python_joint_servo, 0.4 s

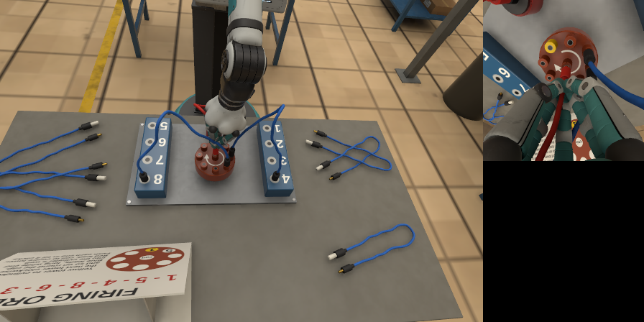R joints -5 49 78 -12 54 9, 703 14 966, 2 -16 -99, 100 5 1, 2, tips 0 -10 150, 8 -4 145, 7 5 151, -4 7 151, -9 -3 151. Torso joints 755. Base. Camera 1128 21 1537, -54 9 -84, -2 99 12
arm.servo_j([-0.084, 0.849, 1.363, -0.205, 0.934, 0.161])
arm.gripper.move(0.002)
arm.move_thumb(0.000, -0.010, 0.150)
arm.move_index(0.008, -0.004, 0.145)
arm.move_middle(0.007, 0.005, 0.151)
arm.move_ring(-0.004, 0.007, 0.151)
arm.move_little(-0.009, -0.003, 0.151)
torso.move(0.755)
base.move(0.000, 0.000, 0.000)

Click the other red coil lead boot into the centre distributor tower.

arm.servo_j([-0.084, 0.850, 1.361, -0.205, 0.938, 0.159])
arm.move_thumb(0.000, 0.006, 0.142)
arm.move_index(0.001, 0.000, 0.141)
arm.move_middle(-0.005, -0.008, 0.143)
arm.move_ring(0.006, -0.008, 0.142)
arm.move_little(0.009, 0.003, 0.142)
